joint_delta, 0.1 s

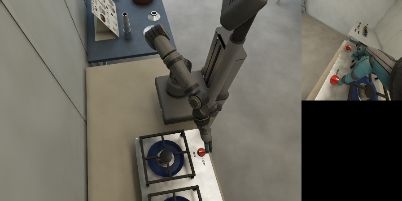R joints 22 31 122 131 132 -32 -126, 27 379 275, -26 5 -97, 19 98 0, 75, tips 13 -4 105, 18 83 106, 3 83 105. Torso joints 581. Base. Camera 312 641 1181, -7 -49 -87, -98 17 -2

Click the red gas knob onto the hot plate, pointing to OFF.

done
